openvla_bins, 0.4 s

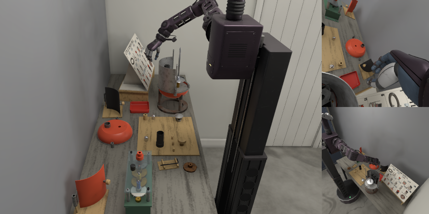R -45 -286 1652, -9 80 59, -79 31 -53, 22, tips 13 22 105, 18 57 105, 4 57 105, -10 57 102, -23 58 92. Base. Camera 983, 3 -85 -52

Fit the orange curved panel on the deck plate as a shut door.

92 162 89 118 76 122 69 128 128 128 128 128 128 128 128 128 128 128 128 128 128 128 128 128 128
